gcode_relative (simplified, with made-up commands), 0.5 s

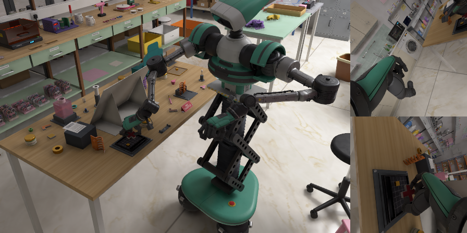R 575 -185 48, -18 -28 -94, 86 -52 -1, 15, tips 18 26 107, 17 67 108, 6 45 63, -10 43 56, -22 42 51. L 508 281 230, 33 4 -94, -84 47 -28, 18, tips 17 -24 106, 17 -70 108, 6 -44 74, -10 -40 66, -21 -39 60. Base. Camera 1313 953 1004, -57 -62 -53, -74 68 0

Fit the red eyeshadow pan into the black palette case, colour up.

T1 G91 G1 X0.1 Y-0.5 Z-10.9 A0.0 B0.0 C0.0 S0.2
T2 G91 G1 X0.0 Y0.0 Z0.0 A0.0 B0.0 C0.0 S18.2
